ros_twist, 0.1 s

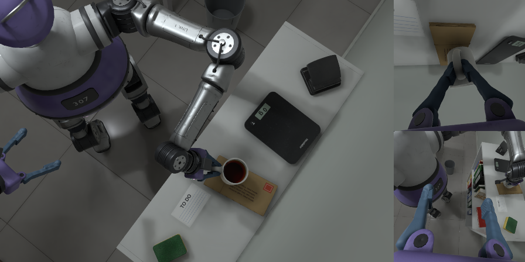R 355 -91 359, -34 71 -62, 93 36 -9, 100. L 573 295 115, 33 50 -80, -83 56 1, 5. Camera 640 200 1232, -18 8 -98, 44 90 0

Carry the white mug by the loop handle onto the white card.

right_twist: {linear: {x: 0.000, y: 0.000, z: 0.000}, angular: {x: 0.00, y: 0.00, z: 0.00}}
right_gripper: {position: 0.100}
left_twist: {linear: {x: 0.026, y: -0.242, z: 0.002}, angular: {x: -0.03, y: 0.03, z: -0.50}}
left_gripper: {position: 0.000}
